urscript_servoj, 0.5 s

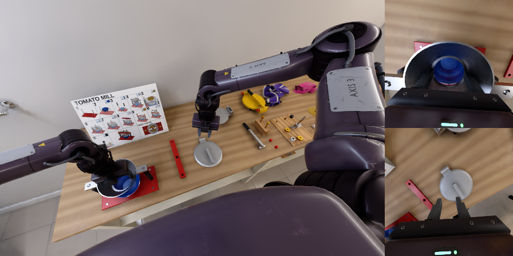R joints 109 42 -127 108 -63 6 3, 453 -203 178, 0 0 -100, -49 -87 0, 34. L joints 91 50 -117 114 -66 -10 -27, 393 207 116, 0 0 -100, 0 -100 0, 74. Torso joints 883. Base. Head -20 53. Camera 126 -25 725, 56 -20 -80, -34 -94 0
servoj([1.9010, 0.7251, -2.2084, 1.8866, -1.1034, 0.1040, 0.0549]) # right
rq_move(176) # right
servoj([1.5911, 0.8660, -2.0360, 1.9939, -1.1521, -0.1726, -0.4771]) # left
rq_move(84) # left
set_torso([0.883])
set_base([0.000, 0.000, 0.0000])
set_head([-0.3419, 0.9291])

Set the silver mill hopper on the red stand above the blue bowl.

servoj([1.5635, 0.8557, -2.0445, 1.9708, -1.1267, -0.1910, -0.4916]) # left
rq_move(1) # left
set_base([0.000, 0.000, 0.0004])
